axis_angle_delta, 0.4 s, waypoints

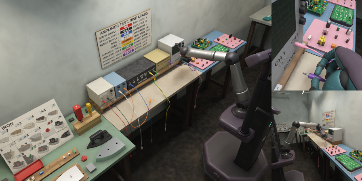R 657 12 906, 40 8 -91, 1 -100 -9, 1, tips 19 35 107, 19 55 109, 7 46 62, -10 43 56, -22 42 51. Base. Camera -464 1393 2113, 60 -46 -65, -65 -76 -6

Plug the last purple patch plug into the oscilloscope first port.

position: 3.1 -0.1 0.2; rotation: -0.06 -0.81 -0.59 1.9; gripper: 0.0; thumb: 0.0 1.0 -0.5; index: 0.1 -1.0 -0.6; middle: 0.0 0.0 0.0; ring: 0.0 0.0 0.0; little: 0.0 0.0 0.0
base: 0.0 0.0 0.0
